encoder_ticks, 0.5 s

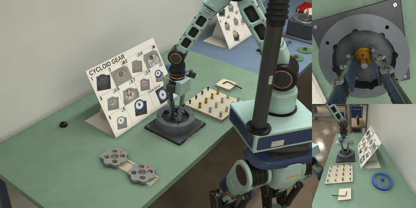R joints -55 28 2 123 -2 29 113, 247 335 49, 0 0 -100, -81 -58 0, 29. Torso joints 375. Base. Camera -1148 811 1064, 81 -22 -55, -27 -96 0
1420,2362,2071,3448,2030,2381,3332,29,375,0,0,2048

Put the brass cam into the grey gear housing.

1419,2369,2070,3451,2029,2370,3333,46,375,0,0,2048
